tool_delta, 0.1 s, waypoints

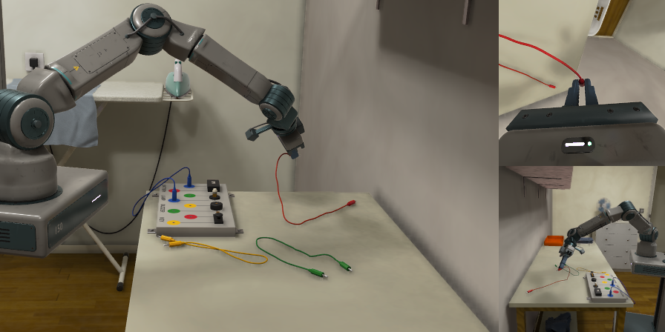R 136 449 1765, 25 71 65, -43 -52 74, 10. Camera 605, 1 27 96, 100 -4 0

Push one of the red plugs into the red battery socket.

R551550458498512534490
